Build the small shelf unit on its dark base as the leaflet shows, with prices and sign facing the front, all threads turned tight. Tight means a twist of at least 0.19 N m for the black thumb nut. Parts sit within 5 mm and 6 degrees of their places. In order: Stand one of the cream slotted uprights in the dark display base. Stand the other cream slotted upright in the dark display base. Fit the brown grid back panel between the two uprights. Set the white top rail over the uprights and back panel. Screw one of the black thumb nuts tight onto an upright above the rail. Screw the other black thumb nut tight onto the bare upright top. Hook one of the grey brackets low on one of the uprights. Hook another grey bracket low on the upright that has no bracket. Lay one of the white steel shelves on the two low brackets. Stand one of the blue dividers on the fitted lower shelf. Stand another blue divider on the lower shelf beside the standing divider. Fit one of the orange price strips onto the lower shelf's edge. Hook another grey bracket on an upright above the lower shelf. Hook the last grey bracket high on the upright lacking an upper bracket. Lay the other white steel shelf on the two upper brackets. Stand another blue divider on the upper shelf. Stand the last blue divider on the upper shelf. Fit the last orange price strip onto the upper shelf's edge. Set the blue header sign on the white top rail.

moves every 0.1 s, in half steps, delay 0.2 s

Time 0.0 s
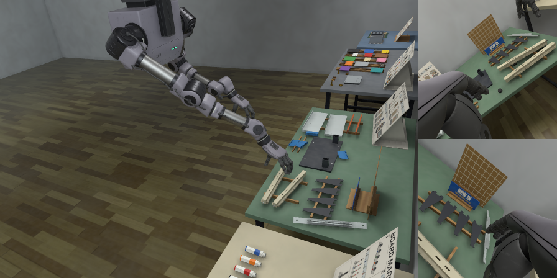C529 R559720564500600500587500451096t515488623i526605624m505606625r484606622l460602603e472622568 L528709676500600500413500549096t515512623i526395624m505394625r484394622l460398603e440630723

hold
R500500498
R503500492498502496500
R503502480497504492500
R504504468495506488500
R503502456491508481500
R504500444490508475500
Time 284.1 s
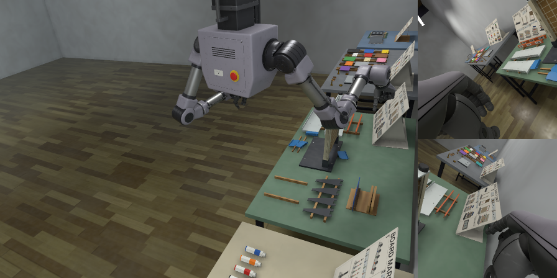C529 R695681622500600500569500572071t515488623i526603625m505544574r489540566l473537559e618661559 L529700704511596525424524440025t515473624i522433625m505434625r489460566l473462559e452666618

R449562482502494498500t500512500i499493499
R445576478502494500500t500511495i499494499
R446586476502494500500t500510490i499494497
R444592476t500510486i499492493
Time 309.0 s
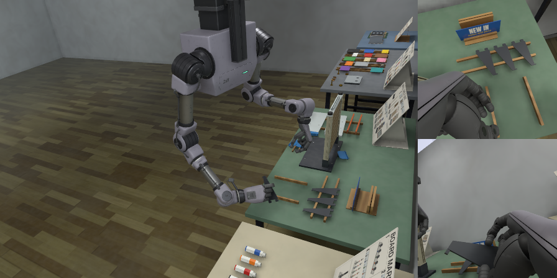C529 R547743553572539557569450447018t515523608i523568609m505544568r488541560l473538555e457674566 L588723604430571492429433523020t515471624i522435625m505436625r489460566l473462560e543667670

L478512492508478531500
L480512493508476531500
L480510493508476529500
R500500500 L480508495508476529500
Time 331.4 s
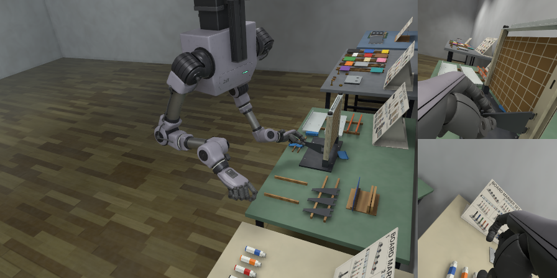C529 R512700483510596473575475439029t515516609i524577609m505544574r489540566l473537560e436667571 L610741645576556468451516414000t515460623i521447625m505449625r488457556l472460551e525660674

hold
L500500498
L502500498
hold
L504500498
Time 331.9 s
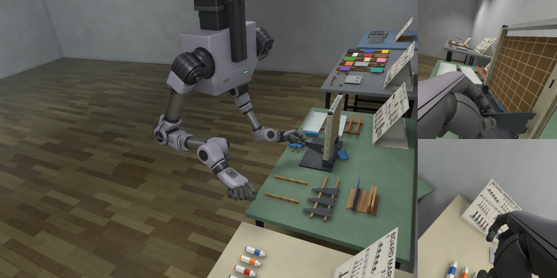C529 R512700483510596473575475439029t515516609i524577609m505544574r489540566l473537560e436667571 L611741645576556467451516414000t515460623i521447625m505449625r488457556l472460551e525660674

L504500498
L506500498
L504500498
hold
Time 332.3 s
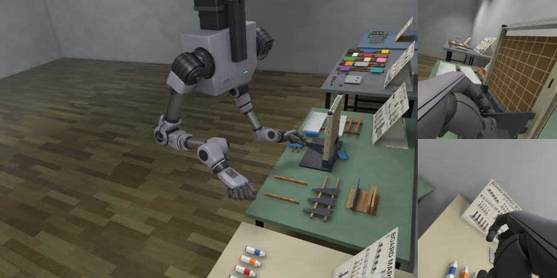C529 R512700483510596473575475439029t515516609i524577609m505544574r489540566l473537560e436667571 L611741645576556467451516414000t515460623i521447625m505449625r488457556l472460551e525660674

L500500498
hold
hold
hold
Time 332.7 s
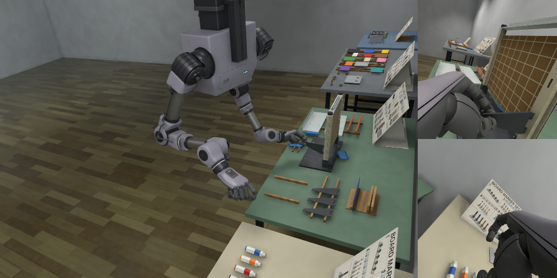C529 R512700483510596473575475439029t515516609i524577609m505544574r489540566l473537560e436667571 L612741644576556467451516414000t515460623i521447625m505449625r488457556l472460551e526661674

hold
L502498500
L504498498
L508498497502500502500
L508498497502500504500
L508498497
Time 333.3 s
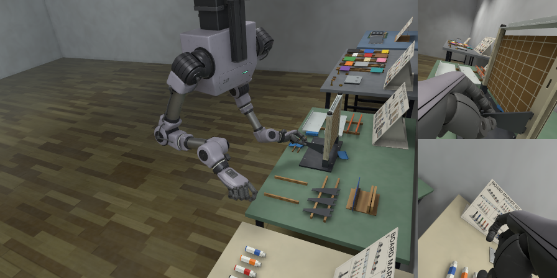C529 R512700483510596473575475439029t515516609i524577609m505544574r489540566l473537560e436667571 L612741644576556467451516414000t515460623i521447625m505449625r488457556l472460551e526661674

L506500496502500502500
L506502496
L504504496
L502506500
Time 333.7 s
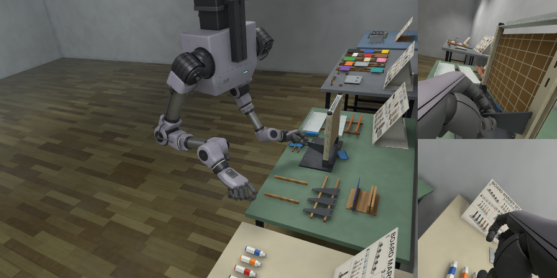C529 R512700483510596473575475439029t515516609i524577609m505544574r489540566l473537560e436667571 L614741644575558468451516415000t515460623i521447625m505449625r488457556l472460551e526661674

L500508500
hold
L500504498
hold
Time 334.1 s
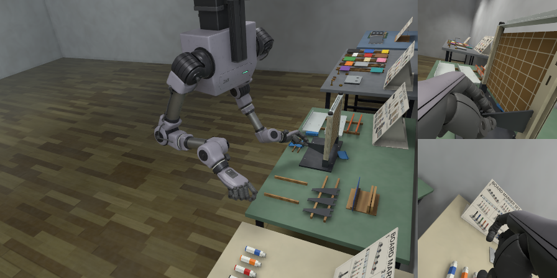C529 R512700483510596473575475439029t515516609i524577609m505544574r489540566l473537560e436667571 L614742644574559468450517415000t515460623i521447625m505449625r488457556l472460551e527662673

L502502500
hold
Lt503473487m500513492
hold
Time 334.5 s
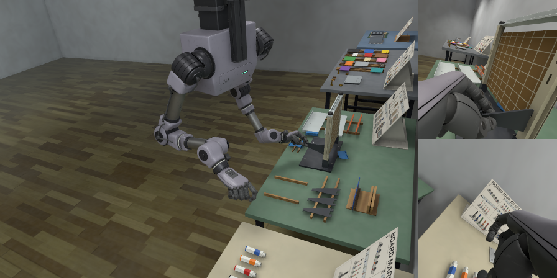C529 R512700483510596473575475439029t515516609i524577609m505544574r489540566l473537560e436667571 L614743644575558468451516415000t515460623i521447625m505449625r488457556l472460551e527662673

L502496498502500502500
L502494498502500504500
L500492500504500506500
L500492500504500506500
hold
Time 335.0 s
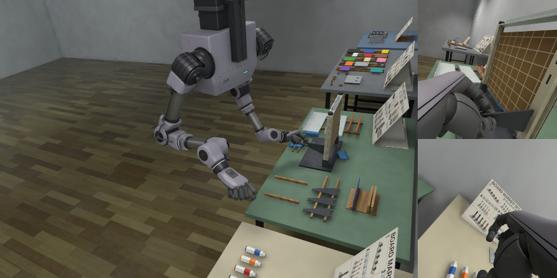C529 R512700483510596473575475439029t515516609i524577609m505544574r489540566l473537560e436667571 L614742644574560468450516415000t515460623i521447625m505449625r488457556l472460551e527661673

hold
hold
hold
hold
L500500502
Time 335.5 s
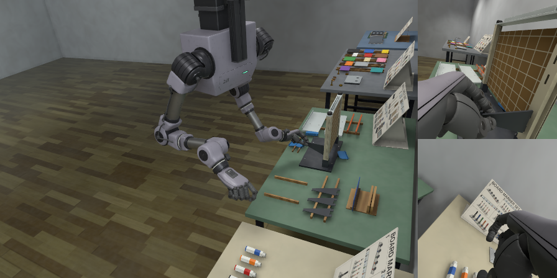C529 R512700483510596473575475439029t515516609i524577609m505544574r489540566l473537560e436667571 L614741644572562469450516415000t515460623i521447625m505449625r488457556l472460551e526661674

hold
L500502502
L500504500
L500506500
L500506500
L500506500
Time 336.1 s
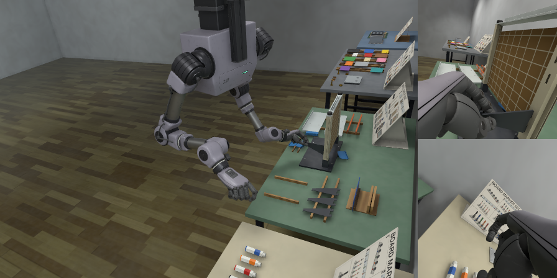C529 R512700483510596473575475439029t515516609i524577609m505544574r489540566l473537560e436667571 L614742644572562469450516415000t515460623i521447625m505449625r488457556l472460551e526661674

L500506500
hold
hold
hold
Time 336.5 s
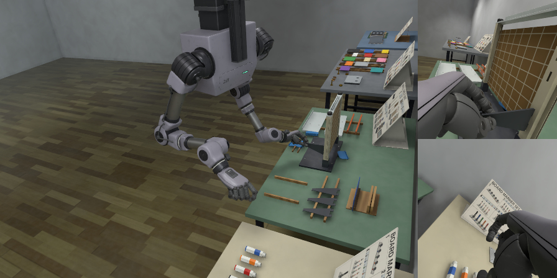C529 R512700483510596473575475439029t515516609i524577609m505544574r489540566l473537560e436667571 L614743644572562469450516415000t515460623i521447625m505449625r488457556l472460551e527661673

hold
L498500500
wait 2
L500504500
L500506500
L500506500
L500506500
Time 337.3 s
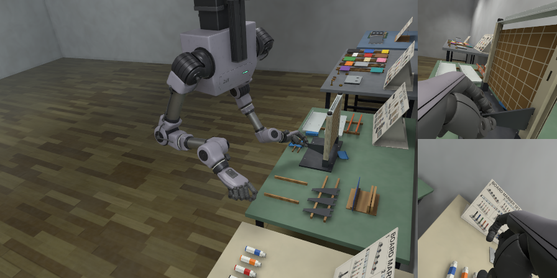C529 R512700483510596473575475439029t515516609i524577609m505544574r489540566l473537560e436667571 L613743644572562469450516415000t515460623i521447624m505449625r488457556l472460551e527661673

L500506500
L502506498
L502504498
hold
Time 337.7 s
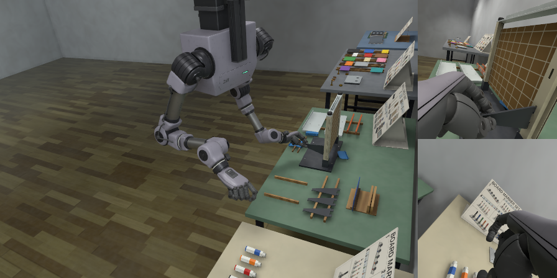C529 R512700483510596473575475439029t515516609i524577609m505544574r489540566l473537560e436667571 L613745644572562469450516415000t515460623i521447624m505449625r488457556l472460551e527662673

hold
L502500498502500502500
L502496498502500504500
L502492498502500506500
L502490498503500508500
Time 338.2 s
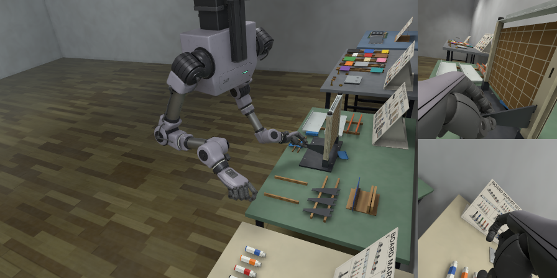C529 R512700483510596473575475439029t515516609i524577609m505544574r489540566l473537560e436667571 L613745644572563470450516415000t515460623i521447624m505449625r488457556l472460551e527662672

L500490500503500508500
L498490500503500508500
L498492502504498506500
L498494502
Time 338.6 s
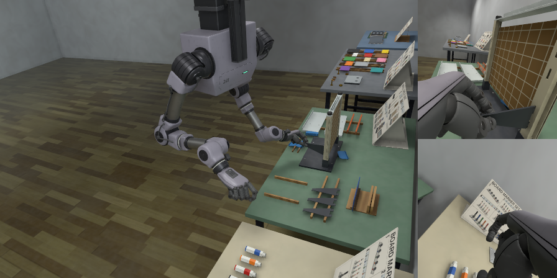C529 R512700483510596473575475439029t515516609i524577609m505544574r489540566l473537560e436667571 L613743644568567471449515415000t515460623i521447624m505449625r488457556l472460551e525661674

L500498500502500502500
L500500500
hold
hold
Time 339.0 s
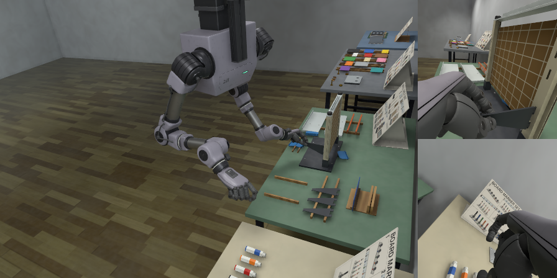C529 R512700483510596473575475439029t515516609i524577609m505544574r489540566l473537560e436667571 L613742644567569472449515415000t515460623i521447624m505449625r488457556l472460551e524660674

L500500500
L502498500
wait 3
L500502500498498498500
L498502498
L498502498498498498500
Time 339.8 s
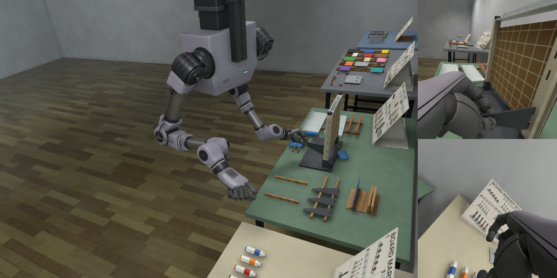C529 R512700483510596473575475439029t515516609i524577609m505544574r489540566l473537560e436667571 L613741644567569472449515415000t515460623i521447624m505449625r488457556l472460551e525660674

hold
hold
L502500498500500502500
L504498498
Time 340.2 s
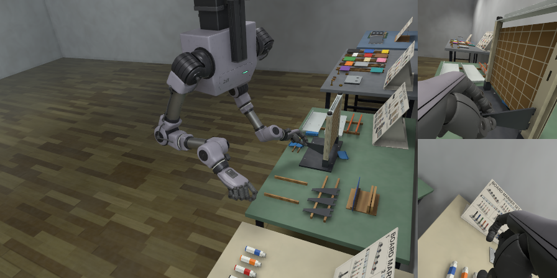C529 R512700483510596473575475439029t515516609i524577609m505544574r489540566l473537560e436667571 L613742644568567472450515414000t515460623i521447624m505449625r488457556l472460551e525660674

L506498496
hold
L504500496
L506502498
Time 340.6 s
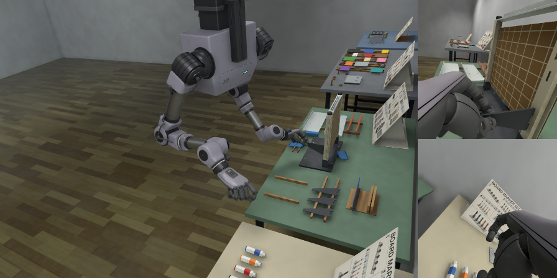C529 R512700483510596473575475439029t515516609i524577609m505544574r489540566l473537560e436667571 L613741644568568472450514414000t515460623i521447624m505449625r488457556l472460551e525660674

L506504498502500502500
L504504496
L502506496
L502506498
